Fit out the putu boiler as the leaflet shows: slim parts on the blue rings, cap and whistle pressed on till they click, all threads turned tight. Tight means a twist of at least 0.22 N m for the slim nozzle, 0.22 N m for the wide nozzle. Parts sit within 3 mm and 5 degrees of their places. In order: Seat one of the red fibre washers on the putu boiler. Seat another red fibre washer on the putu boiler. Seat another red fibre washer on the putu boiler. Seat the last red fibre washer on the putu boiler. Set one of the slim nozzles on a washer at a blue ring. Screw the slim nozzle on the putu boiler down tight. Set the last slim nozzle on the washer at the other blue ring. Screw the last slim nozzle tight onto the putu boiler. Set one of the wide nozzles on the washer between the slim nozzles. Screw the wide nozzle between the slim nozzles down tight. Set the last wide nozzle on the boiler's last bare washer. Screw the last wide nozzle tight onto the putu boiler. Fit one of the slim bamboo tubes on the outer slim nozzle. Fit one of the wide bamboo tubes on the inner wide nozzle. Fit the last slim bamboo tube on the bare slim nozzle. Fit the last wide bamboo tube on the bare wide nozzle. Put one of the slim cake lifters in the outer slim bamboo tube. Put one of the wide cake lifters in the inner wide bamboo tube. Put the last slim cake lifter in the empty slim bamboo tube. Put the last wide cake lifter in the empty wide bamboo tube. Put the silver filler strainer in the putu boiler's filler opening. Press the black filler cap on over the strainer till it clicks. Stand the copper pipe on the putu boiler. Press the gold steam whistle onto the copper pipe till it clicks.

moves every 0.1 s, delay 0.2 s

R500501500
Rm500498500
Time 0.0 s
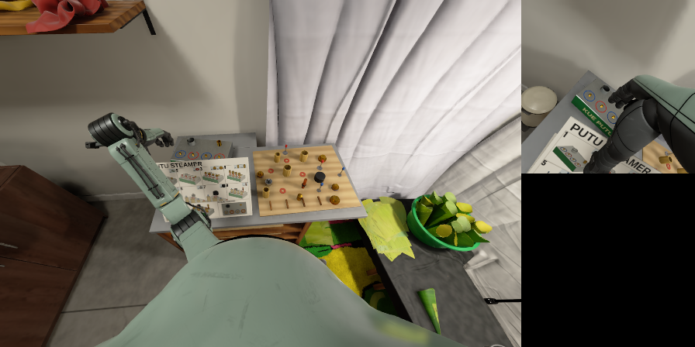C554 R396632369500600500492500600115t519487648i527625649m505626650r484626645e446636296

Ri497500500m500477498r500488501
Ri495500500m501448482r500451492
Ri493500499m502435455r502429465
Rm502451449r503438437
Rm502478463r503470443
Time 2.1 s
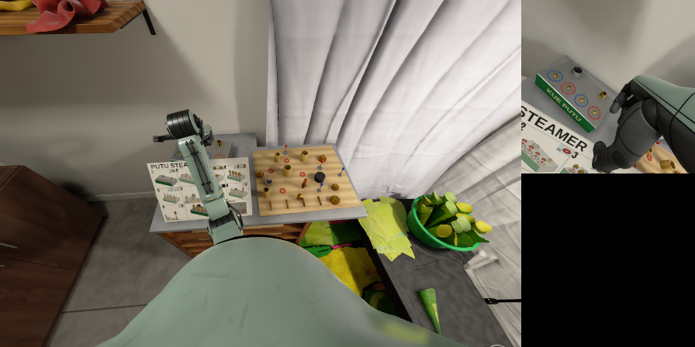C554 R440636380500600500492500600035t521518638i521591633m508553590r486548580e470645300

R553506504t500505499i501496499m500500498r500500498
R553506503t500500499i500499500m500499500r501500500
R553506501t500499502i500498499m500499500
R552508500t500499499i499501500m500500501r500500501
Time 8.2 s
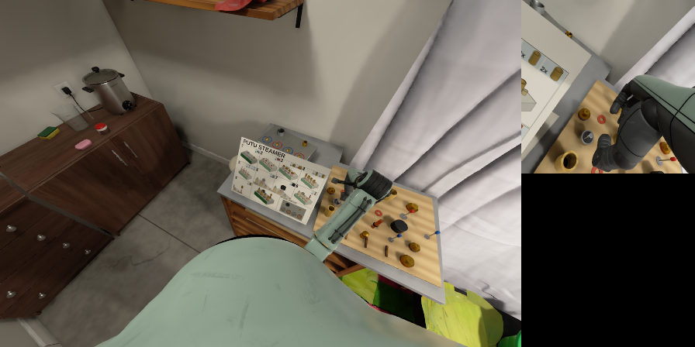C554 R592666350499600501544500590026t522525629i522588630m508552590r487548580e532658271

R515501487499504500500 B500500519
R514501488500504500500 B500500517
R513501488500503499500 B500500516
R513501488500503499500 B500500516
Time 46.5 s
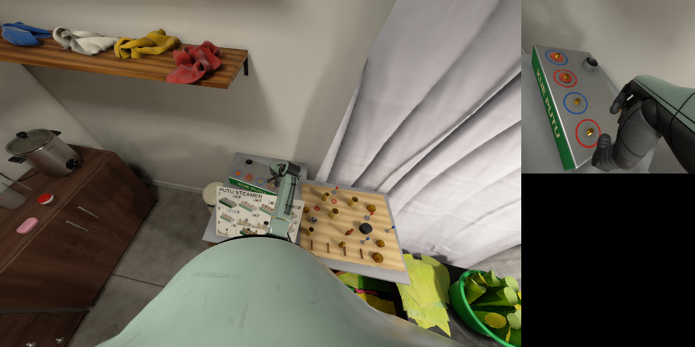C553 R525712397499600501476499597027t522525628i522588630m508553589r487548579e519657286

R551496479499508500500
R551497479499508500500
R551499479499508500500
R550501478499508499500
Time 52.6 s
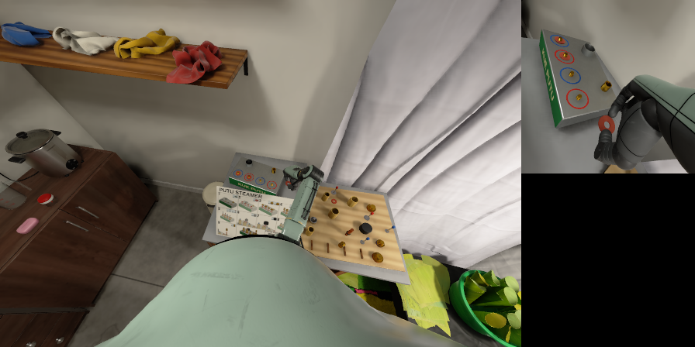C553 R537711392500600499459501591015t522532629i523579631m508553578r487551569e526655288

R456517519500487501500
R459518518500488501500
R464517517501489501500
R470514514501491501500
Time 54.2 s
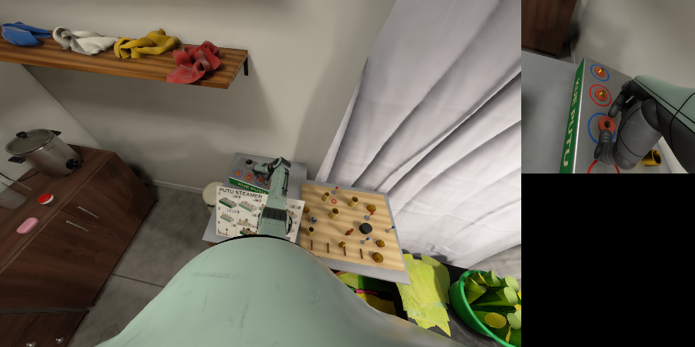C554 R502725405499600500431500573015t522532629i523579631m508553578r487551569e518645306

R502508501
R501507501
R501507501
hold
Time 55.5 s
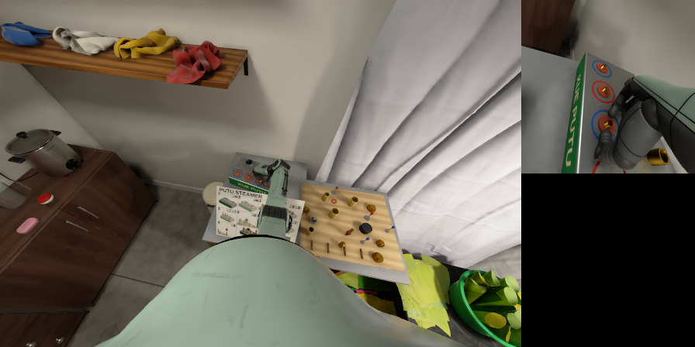C554 R502728405500600500432500573015t522532629i523579631m508553578r487551569e518645307

R502495501500501500500t500494500i499507500m500500507r500499506
R503489500500501500500t500494500i499507500m500500507r500498508
R510486498500503500500m500500507r500499506
R519484497500507500500m500500505r500499504
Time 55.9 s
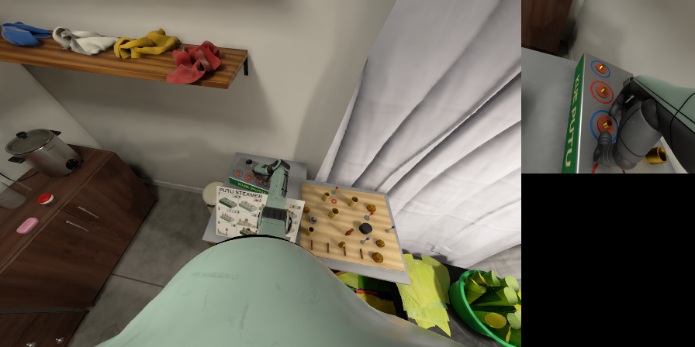C554 R502726405500600500433500575022t522527629i522584631m508552583r487550574e518646304

R529486496500511500500t500500499r500500502
R538489495499514500500
R543492493499516500500m500500501r500500501
R546492493500517500500
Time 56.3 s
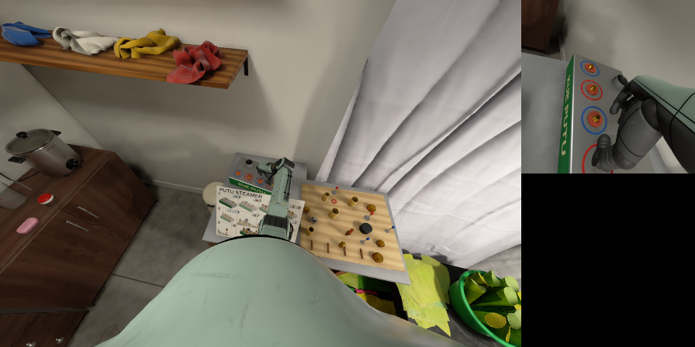C553 R512719404500600501444499583027t522524629i522588631m508552589r487548579e520651298

R547495492500517500500
R548497492500517500500
R547499491499518500500
R547500491499518500500
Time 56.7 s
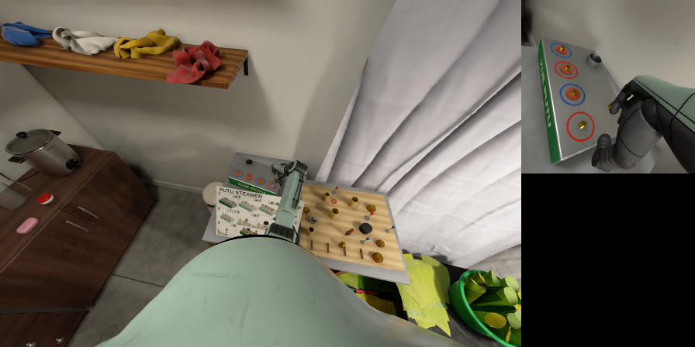C553 R532715400499600501467499595027t522524628i522588631m508552590r487548579e525653292

R547501492500517499500
R547501491500517499500
R547501491500518499500
R547501491500518499500
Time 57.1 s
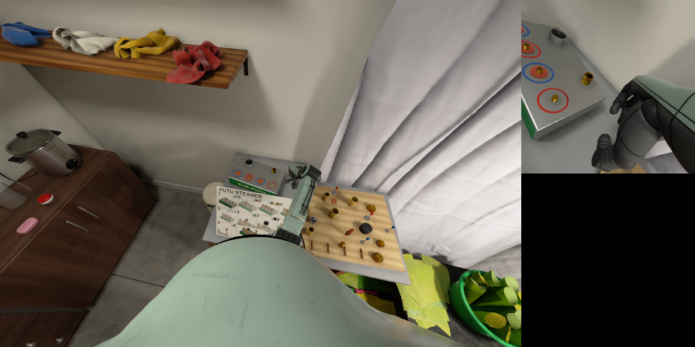C554 R553714396499600501495499600027t522524628i522588631m508552590r487548579e529654288

R547502490499517500500
R547502490499517500500
R547502490500518499500
R547501490500518499500
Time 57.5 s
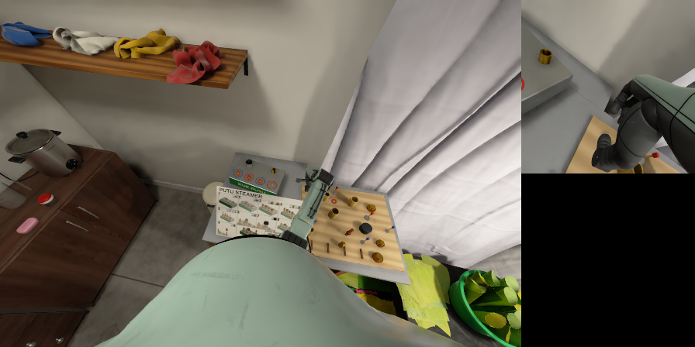C554 R573713391499600500522500598027t522524628i522588631m508552590r487548579e534653287

R547501490500517499500
R547502490499517499500
R546501491499517499500
R545501491500517499500
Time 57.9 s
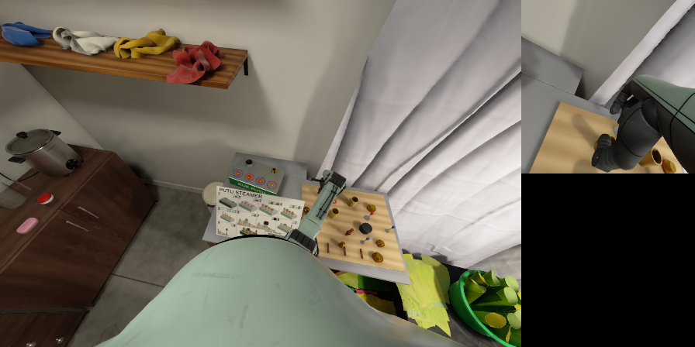C553 R594713386499600501548500588027t522524628i522588631m508552590r487548579e540651288

R539502492500514499500
R531502494499511499500
R523502497499508499500
R515503499500505499500
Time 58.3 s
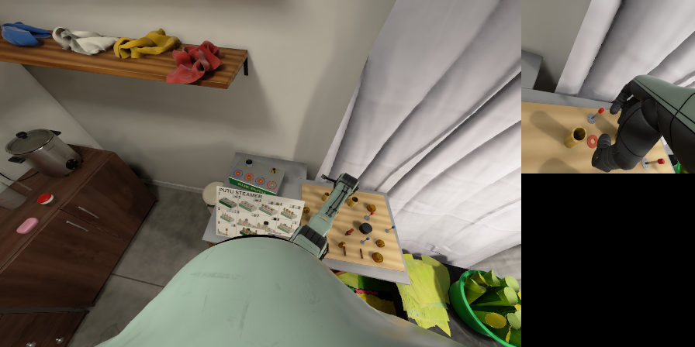C554 R610713382499600501566500575027t522524628i522588631m508552590r487548579e545648290

R508503501
R504503501
hold
hold
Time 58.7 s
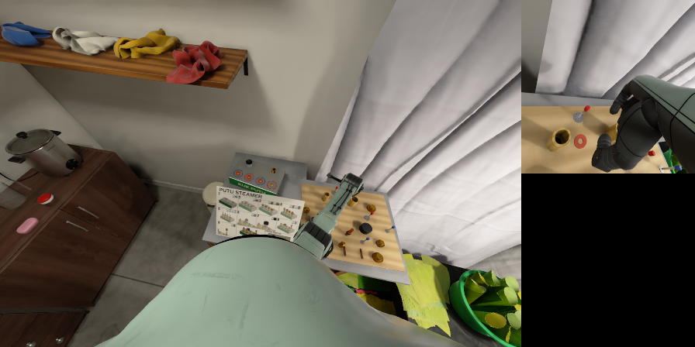C554 R617712380500600501572499569027t522524628i522588631m508552590r487548579e548645291

R502504502
R502508502e486514494
R502514502e486521494
R502522502e486528493
R502528502e486531494
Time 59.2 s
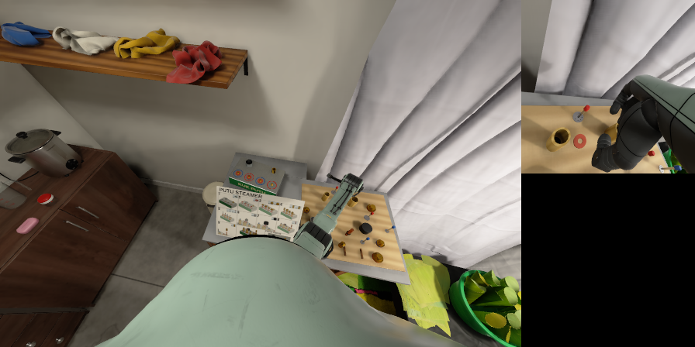C553 R617713380501600501572499569027t522524628i522588631m508552590r487548579e548646291

R502527502e486531494
R502524502e486530493
R502522502e486530493
R502521502e486530493
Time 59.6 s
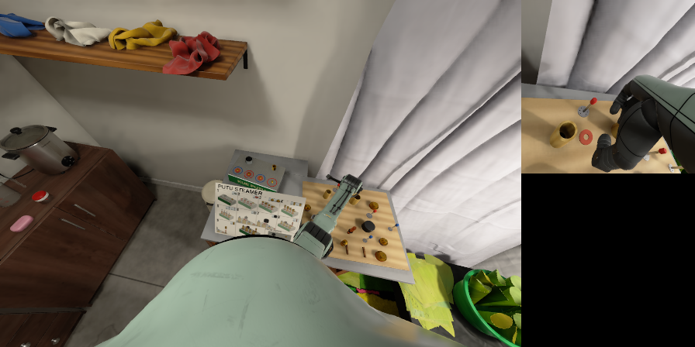C554 R617714380501600501572499569027t522524628i522588631m508552590r487548579e548645291

R502521502e486530493
R502521502e486530493
R502521502e486530493
R502517502e486530493
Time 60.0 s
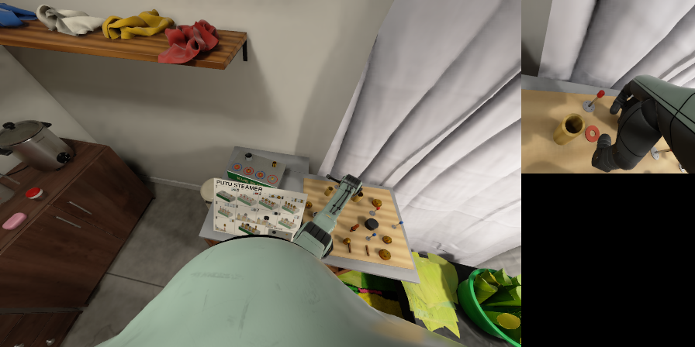C554 R616714380501600501572499569027t522524628i522588631m508552590r487548579e547647291

R502510501e486524493
hold
hold
hold
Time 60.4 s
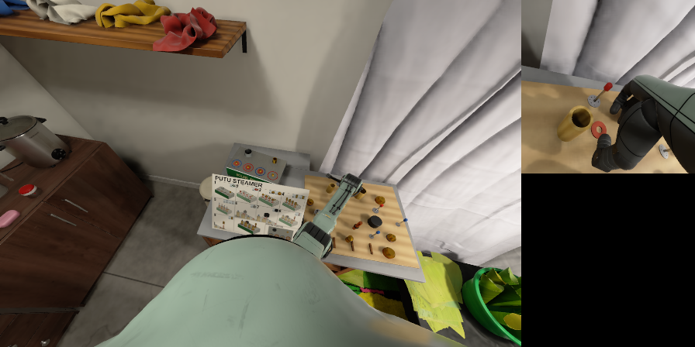C554 R616712380501600501572499569027t522524628i522588631m508552590r487548579e547646291

hold
R503510503499500501500
R503516503
R503519503
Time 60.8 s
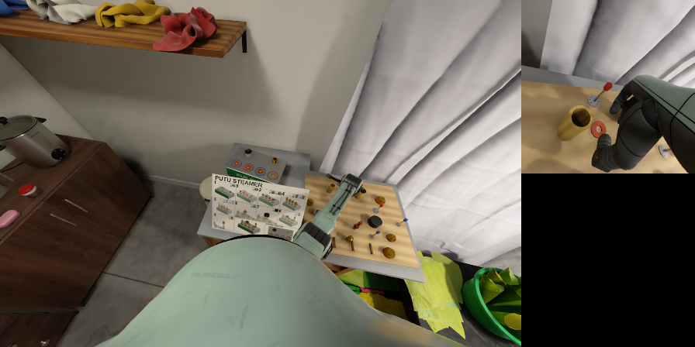C554 R616713380500600501572499569027t522524628i522588631m508552590r487548579e548645292

R502519502
R502515502
R502512502
hold
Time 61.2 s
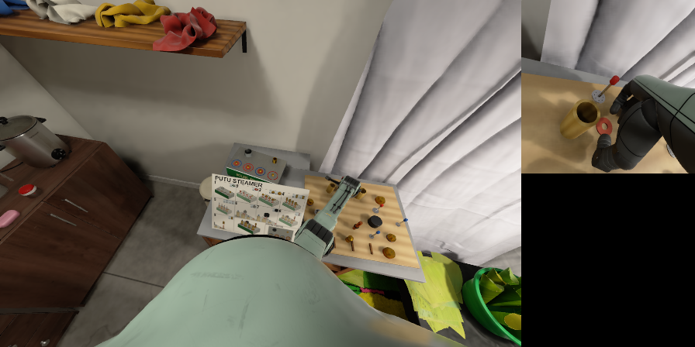C554 R616719380500600500572500569027t522524628i522588631m508552590r487548579e549644293

R502506502i500501500
hold
hold
Rt500502500i500499500
Rt500505501i500496501
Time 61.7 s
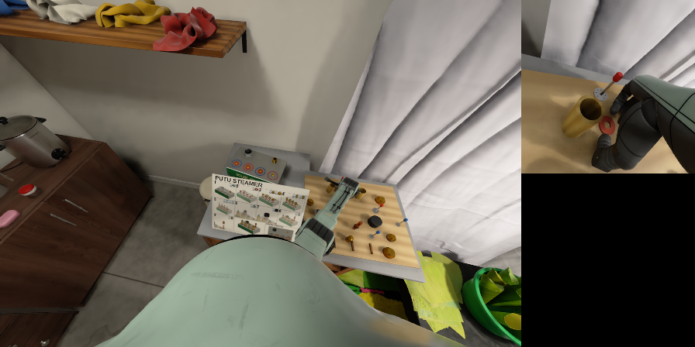C553 R617721380500600500572500569026t522525628i522587630m508552590r487548579e549643294

hold
Rt500504500i500496501
Rt500503499i501495500
hold
Rt500502500i501495500
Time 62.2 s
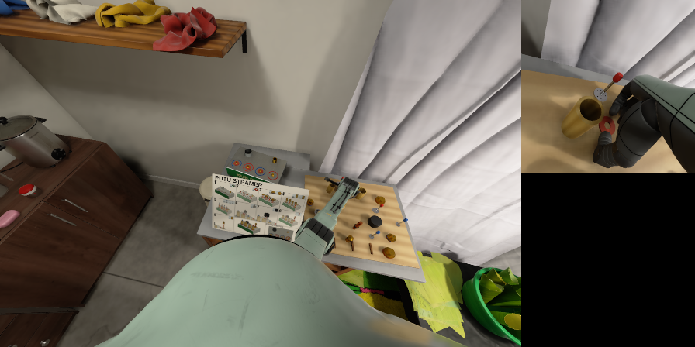C553 R617721380500600500572500569018t522530629i523582630m508552590r487548579e549643294

Rt500502500i500496500
Ri500496501
Rt500499499i500499500
Rt500502499i500498499m500500497r500500497
Rm500499496r500500496
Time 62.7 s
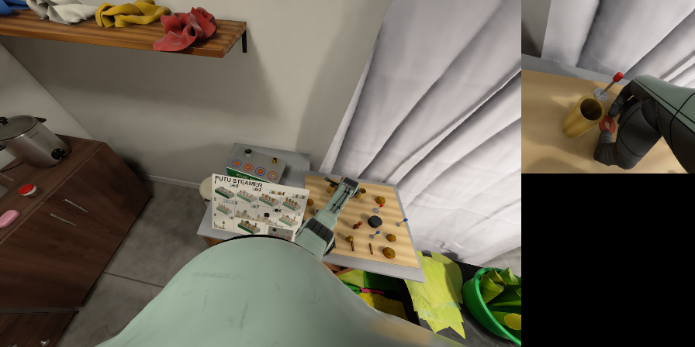C553 R617721380500600500572500569015t522531629i523578630m508552590r487548579e549643294

Rt500504499i500496499
R502501501m500500496r500500497
R502496502m500500496r500500497
R502489502m500500496r500500497
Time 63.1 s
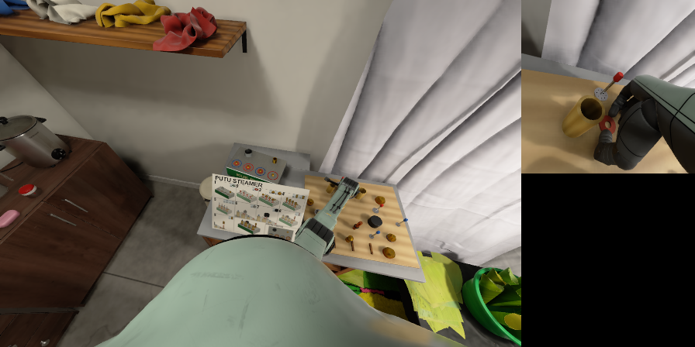C553 R617721380500600500572500569014t522532629i523579630m508552586r487548576e549644293

R501482502500499500500m500500496r500501497
R498475503500497500500
R495471503500495501500m500501497r500501497
R490473504500492501500
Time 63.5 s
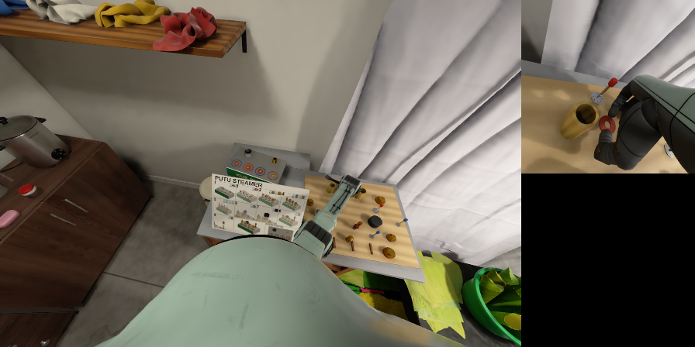C554 R616715380500600500572500570014t523532629i523579631m508552581r487549572e547645292

R487477505500489500500
R482484506499487500500t500502499m500501499r500501499
R479489507499485501500
R477491508500483501500
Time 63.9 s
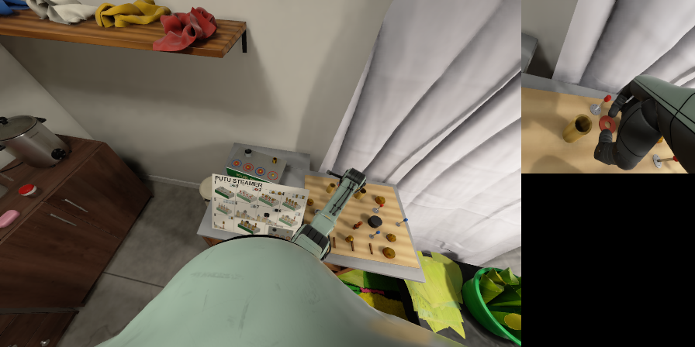C554 R610701382501600501561499579015t523532629i523579631m508553578r487550570e544648289

R476491507500482501500
R475492507499482501500
R475493507500482501500
R475493507500481501500
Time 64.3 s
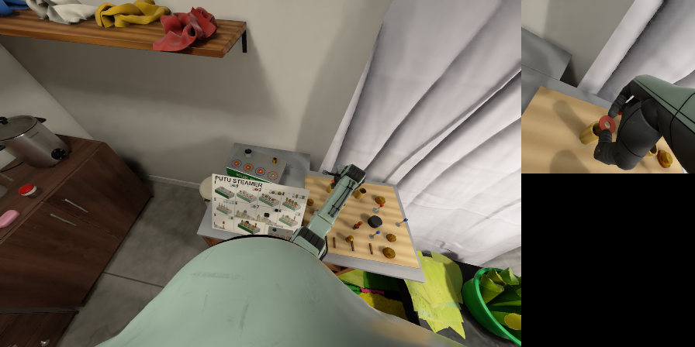C554 R599696384501600500539500592015t523532629i523579631m508554578r487551569e542649288

R475493507499481501500
R475492508500482501500
R475492507500482501500
R475493507500482501500
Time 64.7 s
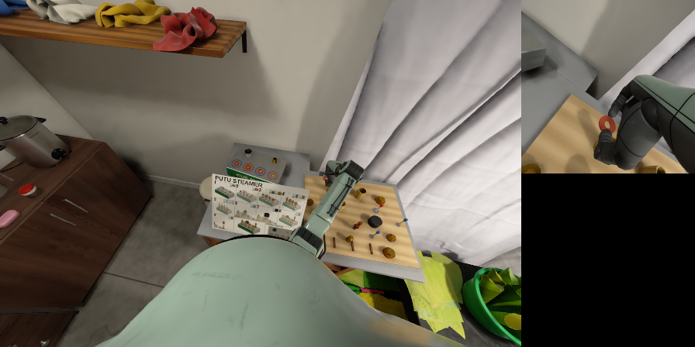C554 R587691387501600500512500599015t523532629i523579631m508554578r487551569e541649289

R475493507500482501500
R475492507500482501500
R475492507499482501500
R475492507499482501500
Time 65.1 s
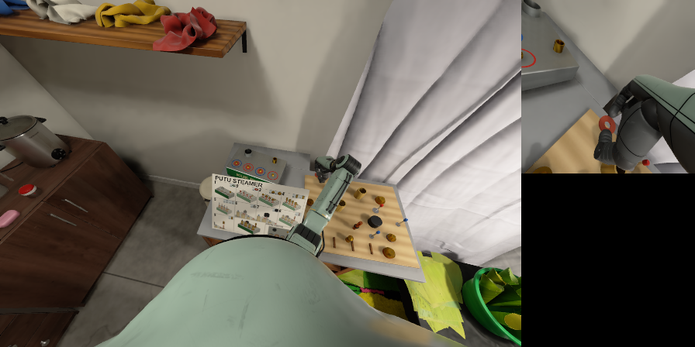C554 R576688389501600500487500599015t523532629i523579631m508554578r487551569e541649291

R475492507500482501500
R475493507500482501500
R474493507500482501500
R475494506499482501500
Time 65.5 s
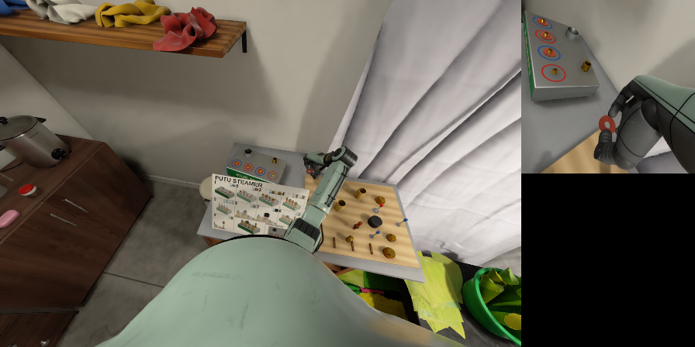C554 R563683391501600500457500590015t523532629i523579631m508554578r487551569e540646297

R475496506499482501500
R475498507500482500500
R475501506500482500500
R475504506500482501500
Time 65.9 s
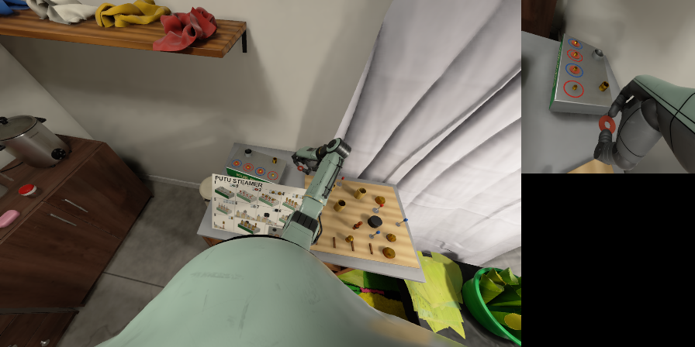C554 R550680394500600500434500575015t523532629i523579631m508554578r487551569e539642302

R474509506500482501500
R475514505499482500500
R475517506499482500500
R475521506500483501500
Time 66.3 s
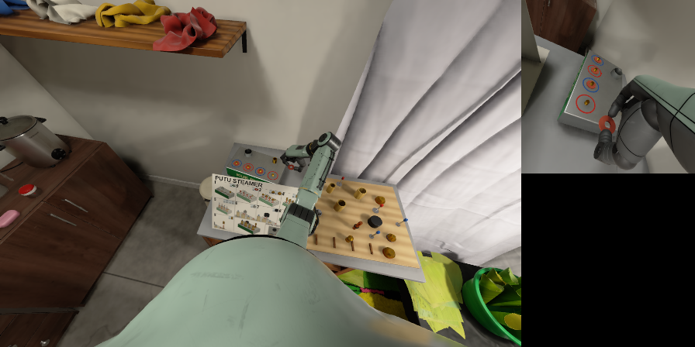C554 R540681395500600500417500557015t523532629i523579631m508554578r487551569e537640306

R476523505500483501500
R479524504500485500500
R482522505500487500500
R485519505500489500500
